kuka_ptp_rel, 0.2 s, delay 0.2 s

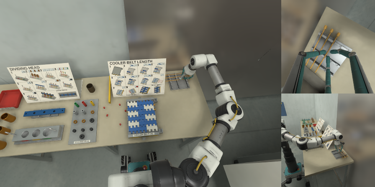R joints 79 53 -70 59 -103 79 3, 714 -433 62, 27 1 -96, -96 -2 -27, 17, tips 0 -15 200, 13 7 199, -13 7 199. Torso joints 365. Base. Head -6 60. Camera 69 -17 993, 49 -4 -87, -10 -99 -1

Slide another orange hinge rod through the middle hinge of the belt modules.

PTP_REL {A1 -1.09, A2 -0.63, A3 -0.08, A4 -1.20, A5 -0.07, A6 -1.41, A7 -0.55}
GRIP(16.8)
